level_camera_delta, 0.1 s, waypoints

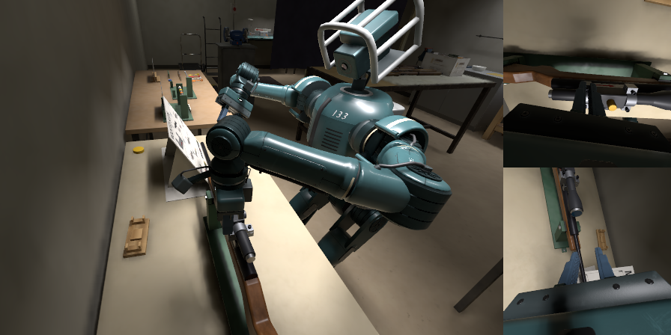R -67 332 708, -31 69 -66, -77 -59 -25, 30. L -25 392 364, 0 100 0, -17 0 99, 6. Base. Camera 629, 4 55 83, 100 -7 0

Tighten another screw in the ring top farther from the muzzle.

R500500500500499500500 L500500501500508500506 B499499500
